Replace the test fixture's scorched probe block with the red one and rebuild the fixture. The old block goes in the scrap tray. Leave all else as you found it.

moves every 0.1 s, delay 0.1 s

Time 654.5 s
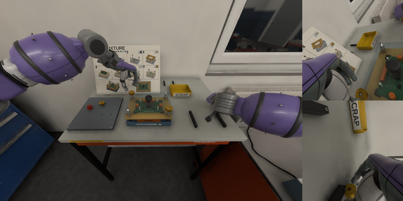C540 R590596351569571515480499598024t515520625i515574625m506544575r490540566e611540266 L474564356500600500437500422037t515480625i524427625m506428625r490460566e406531287 E500540

hold
Rt500504500i500497500
R499501499t500506500i500495500
Ri500495500
Rt500505500i500495500
Rt500505500i500495500
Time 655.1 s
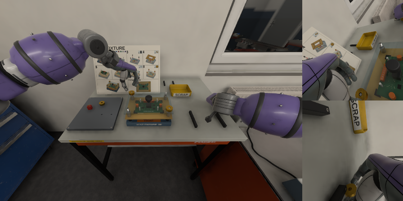C540 R590596350569571515480499598017t515525625i515570625m506544574r490540566e612540266 L474564356500600500436500423037t515480625i524427625m506428625r490460566e406531287 E500540

Rt500501500i500498500
R500499500t501508498i501492498m500500498r500500499
R500497500t501515496i502485496m500500497r500500497
R500492500499500501500t502518494i503482494m500500497
R500487500499500504500m500500497r500500497
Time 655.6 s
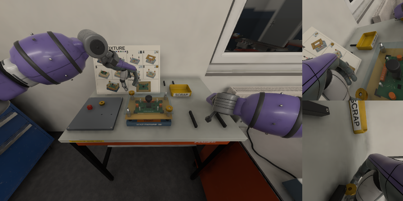C540 R590595350569571514480500598012t515528624i515566625m506544572r490540564e612539266 L474564356500600500437500423037t515480625i524427625m506428625r490460566e406531287 E500540

R499485499498500510500t501519494i502482494m500500497r500500497
R497484497497500515500m500500497
R493487496497501517500m500500497r500500497
R490491494497501518500
R489495494497501518500m500500497r500501497
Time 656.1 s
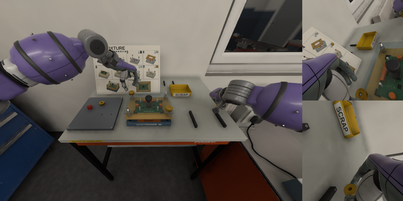C540 R588589349553584511480500598011t515528624i515565625m507544568r490540560e614536262 L474564356500600500437500423037t515480625i524427625m506428625r490460566e406531287 E500540

R489497494497501518500
R489498493497501519500m500500497r500501498
R489499493497500518500
R489499493497500518500m500501498r500501499
R489500493497501518500e505496490
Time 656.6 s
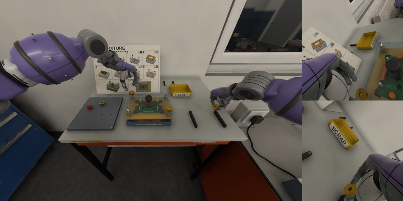C540 R581587345522597505482499598011t515528624i515565625m507544564r490542557e617535257 L474564356500600500437500423037t515480625i524427625m506428625r490460566e406531287 E500540

R490500493497501518500
R490500493497501518500
R489500493497501518500
R488500493497500519500
R489500493497500519500
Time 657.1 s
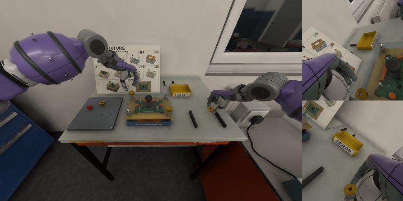C540 R573588341490599499484499599012t515528624i515565625m507545563r490542556e620535252 L474564356500600500437500423037t515480625i524427625m506428625r490460566e406531287 E500540

R489501493497501518500
R489502493497501518500
R490505493497501518500
R491508494497501518500
R492511495497500518500
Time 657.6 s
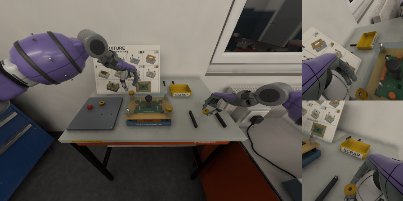C540 R566588337457590494485499599012t515528624i515565625m507545563r490542556e621536248 L474564356500600500437500423037t515480625i524427625m506428625r490460566e406531287 E500540

R494514496497500519500
R497516498497501518500
R499515499498501513500
R500514500499501508500
R500508500
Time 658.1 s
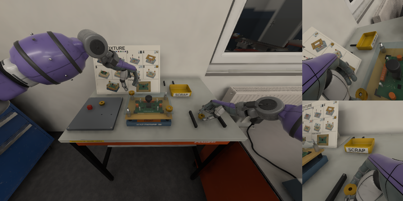C540 R563595335432572491486500599012t514528624i515565625m507545563r490542556e620542248 L474564356500600500437500423037t515480625i524427625m506428625r490460566e406531287 E500540

R500503500500500501500
hold
hold
R500500500500499500500t502514496i502487496r500501499
R500500500500498500500t501505499i501495499r500501500
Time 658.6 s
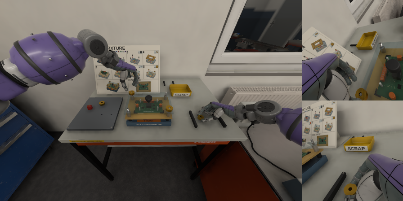C540 R563597336429570491487500599012t515528624i515565625m507545563r490542556e620543248 L474564356500600500437500423037t515480625i524427625m506428625r490460566e406531287 E500540

R500500500500498500500t500499500i500501500r500499500
R500499500500499499500r500499501
R498494500500500492500t500499500i500501500
R497487499500501484500t500499500i500501500
R493479499500501481500t500495500i500504500m500500501e502480502
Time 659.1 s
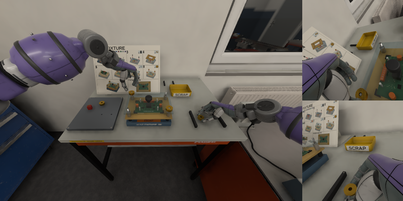C540 R562595335435576489485501599015t515526624i515568625m507545563r490542557e620541248 L474564356500600500437500423037t515480625i524427625m506428625r490460566e406531287 E500540

R489475498500501480500t500489500i500511500m500499505r500499504e500481506
R488479499500501480500t500489500m500500506r500498506e498486509
R490485500501501481500m500500506r500498506
R495492500501501488500m500500506r500499505
R499497500
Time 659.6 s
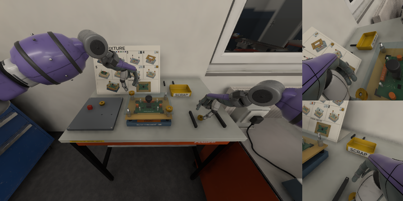C540 R559587335462592491487505599031t515515624i515578625m507544569r490540562e620535252 L474564356500600500437500423037t515480625i524427625m506428625r490460566e406531287 E500540

Rm500499503r500500502
hold
hold
Rt500497501i501504501m499500505
Rt500489501i503513501m498505523
Rt500481500i505521500m498522542
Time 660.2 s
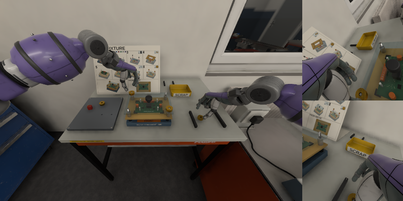C540 R559586335466594491488505599035t515512625i515581626m506543577r490540565e620534252 L474564356500600500437500423037t515480625i524427625m506428625r490460566e406531287 E500540

Rt501478498i504518499m501555544r500500501
Rt501484498i502513498m503553528
Ri504506498m501540508
Rt500497499m500517499
hold
